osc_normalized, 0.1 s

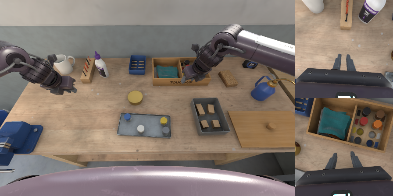R 577 -204 105, 30 11 -95, 34 -94 0, 43. L 509 361 105, 33 -1 -94, -1 -100 0, 16. Base. Head 0 56. Camera 127 1 611, 56 0 -83, 0 -100 0

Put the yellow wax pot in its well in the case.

[-0.106, 0.066, 0.000, 0.000, 0.008, 0.060, 0.22, 0.000, 0.000, 0.000, 0.000, 0.000, 0.000, 0.71, 0.000, 0.000, 0.000, 0.000, 0.000]
